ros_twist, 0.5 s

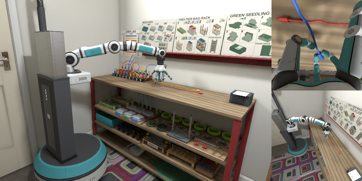R 666 -434 839, 3 2 -100, -77 -64 -3, 26, tips 0 -20 134, 113 -36 129, 13 17 134, -13 17 135, -113 -37 129. Base. Camera -622 -1312 1173, 71 65 -27, 68 -74 2

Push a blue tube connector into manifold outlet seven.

twist: {linear: {x: 0.000, y: 0.000, z: 0.000}, angular: {x: 0.00, y: 0.00, z: 0.00}}
gripper: {position: 0.010}
thumb: {thumb_x: 0.000, thumb_y: 0.003, thumb_z: -0.004}
index: {index_x: 0.000, index_y: 0.000, index_z: 0.000}
middle: {middle_x: -0.003, middle_y: -0.003, middle_z: -0.003}
ring: {ring_x: 0.005, ring_y: -0.005, ring_z: -0.006}
little: {little_x: 0.000, little_y: 0.000, little_z: 0.000}
cmd_vel: {linear: {x: 0.000, y: 0.000}, angular: {z: 0.000}}
